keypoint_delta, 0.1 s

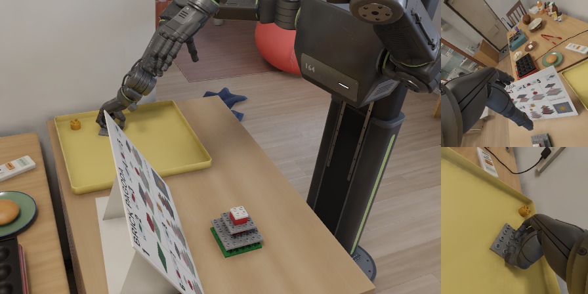R -280 820 1196, 0 100 0, -99 0 11, 8, tips 15 24 90, 15 52 91, 5 36 60, -8 34 53, -18 33 48. L -61 415 861, 0 100 0, 79 0 62, 81, tips 13 10 103, 18 -89 104, 3 -90 105, -11 -90 102, -24 -88 86. Base. Camera 828, 4 58 81, 100 -8 0

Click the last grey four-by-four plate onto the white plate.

R500499500495501501504501500t500502499i500497499m500500498r500500499l500501499 L500500500499500500499500500 B500500500
